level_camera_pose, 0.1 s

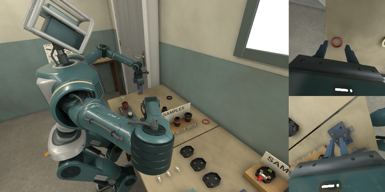R 3 547 480, 0 100 0, -100 0 -9, 18. L -80 565 1012, 0 100 0, 38 0 -92, 54. Base. Camera 598, -4 53 85, 100 8 0
R501637370500600500400500491018 L480641503500600500538500408054 B500500500

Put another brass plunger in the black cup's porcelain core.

R501640370
